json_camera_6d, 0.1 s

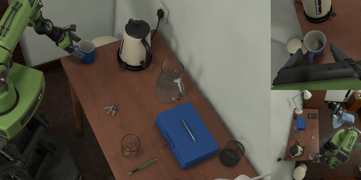R -270 -206 1715, 57 31 76, 25 81 -53, 94. Camera 1409, 7 -56 -82
{"arm": {"position": [-0.270, -0.206, 1.715], "rotation": [0.779, -0.495, -0.386, 0.254, 0.811, -0.528], "gripper": 0.094}}

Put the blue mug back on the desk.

{"arm": {"position": [-0.280, -0.219, 1.688], "rotation": [0.854, -0.447, -0.267, 0.254, 0.806, -0.535], "gripper": 0.094}}
